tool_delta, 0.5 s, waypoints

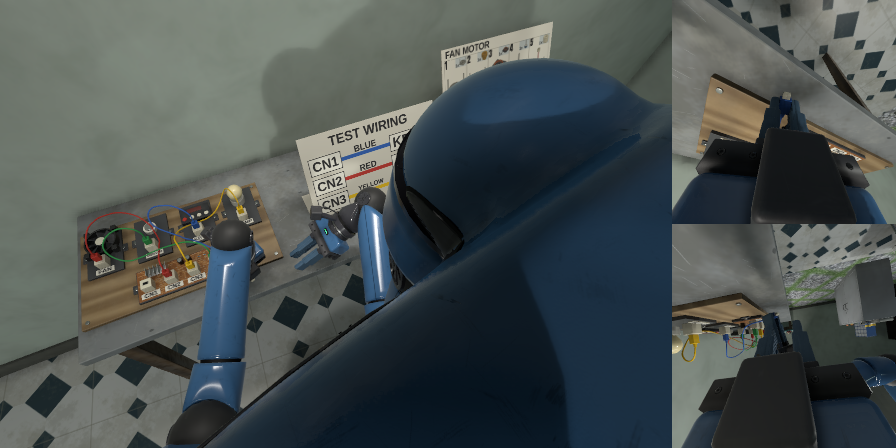R -89 716 353, -75 57 -33, 40 0 -92, 25. L -223 760 337, -12 99 11, -69 0 -72, 15. Base. Head -49 58. Camera 798, 0 84 54, 100 0 0

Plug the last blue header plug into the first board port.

R500500500 L437531362512497463485 B500500500
